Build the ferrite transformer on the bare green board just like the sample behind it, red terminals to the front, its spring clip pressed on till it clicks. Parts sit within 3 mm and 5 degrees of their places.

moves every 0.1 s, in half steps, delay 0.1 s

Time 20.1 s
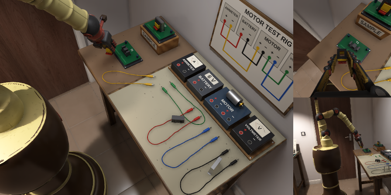C555 R453724484518587547593500464035e395584403

R529486516512552492500
R531488518515552489500
R531492516517550485500
R531498516518548483500
R530504514516542483500
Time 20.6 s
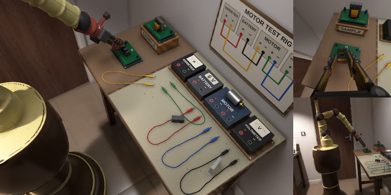C555 R462722489546579542567500426035e388591403

R526512513511534484500
R517514507506520489500e502538523
R506516501e509520518
R500512498e510510512
R499506496
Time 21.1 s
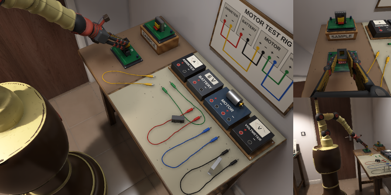C555 R466726492560571536551500414035e388599407

hold
hold
hold
hold
R500502498
R502508498
